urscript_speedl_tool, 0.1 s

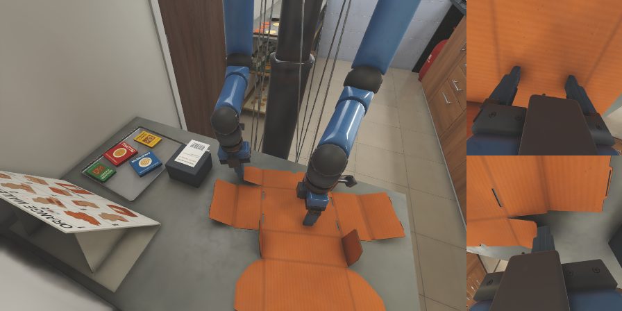R 15 573 458, 20 98 -2, -97 20 11, 0. L 215 595 330, 0 100 0, 11 0 99, 80. Base. Camera 610, -1 73 68, 100 2 0

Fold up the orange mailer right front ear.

speedl(in_tool([0.004, -0.057, -0.041, 0.46, -0.04, 0.01]), a=5) # right
rq_move(255) # right
speedl(in_tool([0.000, 0.000, 0.000, 0.00, 0.00, 0.00]), a=5) # left
rq_move(37) # left
set_base([0.000, 0.000, 0.00])
